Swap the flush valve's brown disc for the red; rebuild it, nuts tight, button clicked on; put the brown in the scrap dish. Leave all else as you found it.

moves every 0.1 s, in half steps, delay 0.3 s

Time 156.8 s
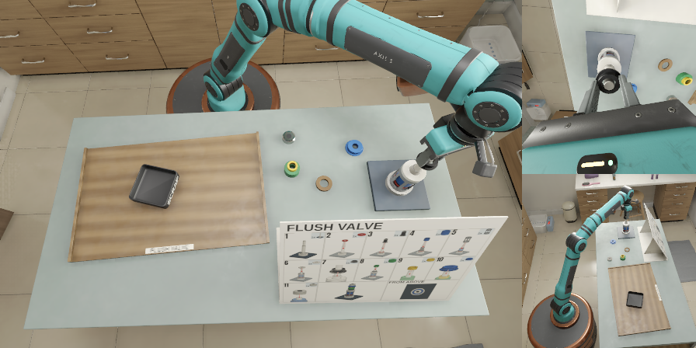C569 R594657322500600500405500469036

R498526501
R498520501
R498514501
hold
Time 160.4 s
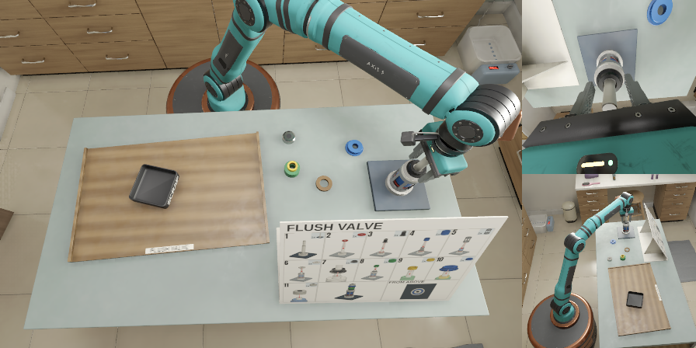C569 R594667322500600500465501594054

R498496501501346502500
R498496501501346502500
R498498501499344503500
R498498501500352500500
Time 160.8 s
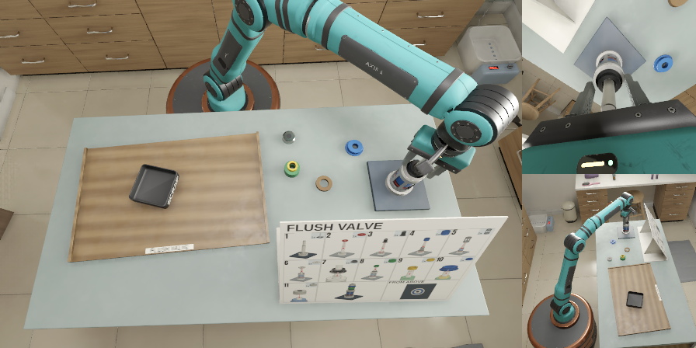C569 R594667322501600500407501538054

R498498501500390500500
R498498501500444500472
R498498501498520501500
R498498501498584501500
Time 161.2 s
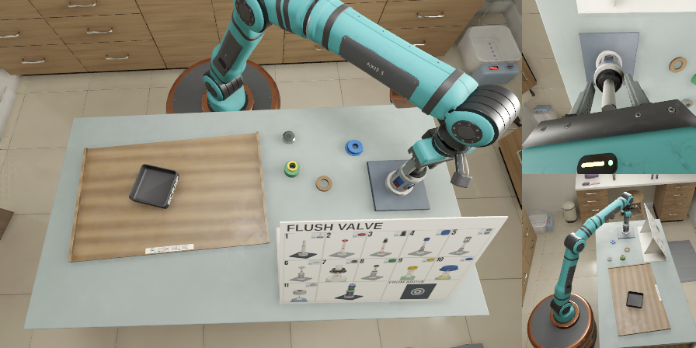C569 R594667322501600500408501461054

R497498502500626500500
R497498502500646500500
R498498501500652500500
R498498501500654500500
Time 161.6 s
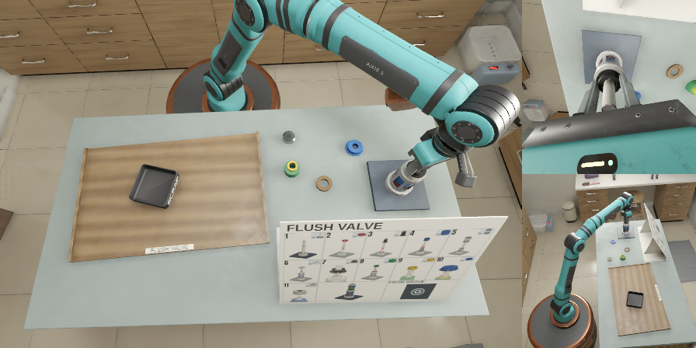C569 R594667322501600500401500485037

R498498501500656500500
R498498501500656500500
R498498501500656500500
R498498501500654500500
